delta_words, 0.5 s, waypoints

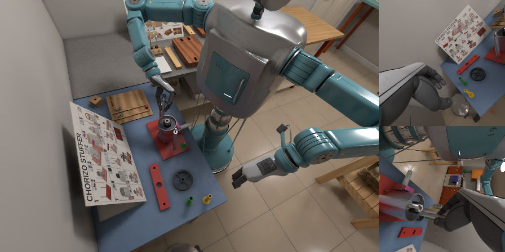R -53 614 494, -10 71 -70, 99 0 -15, 0, tips 16 37 124, 16 57 125, 6 45 63. L 228 539 170, 0 100 0, 94 0 34, 35, tips 15 -22 124, 21 -72 125, 4 -72 125. Base. Camera 840, 8 83 55, 99 -10 0

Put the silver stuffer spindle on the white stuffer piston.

R right 18 down 6 near 8 ccw 6t502518493i503483493m500500500 L right 0 close 1t500500500m500501500 B500500500
